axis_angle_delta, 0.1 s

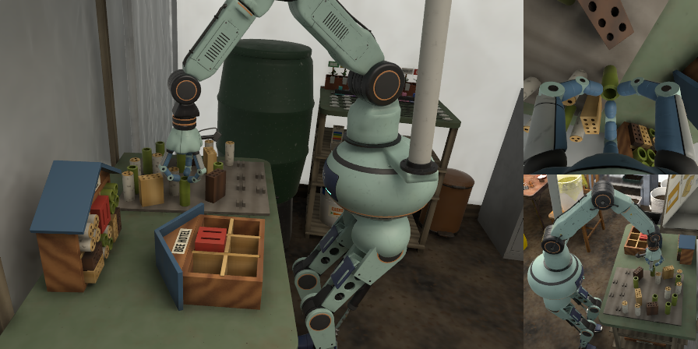R 494 106 86, 0 0 -100, 14 99 0, 24, tips 0 -21 133, 17 9 133, -17 10 133. Base. Camera 407 1110 581, -11 -90 -43, -99 9 7

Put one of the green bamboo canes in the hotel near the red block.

position: 0.0 0.0 0.0; gripper: 0.8; thumb: 0.0 0.2 -0.1; index: -0.4 -0.2 -0.3; middle: 0.5 -0.3 -0.3
base: 0.0 0.0 0.0
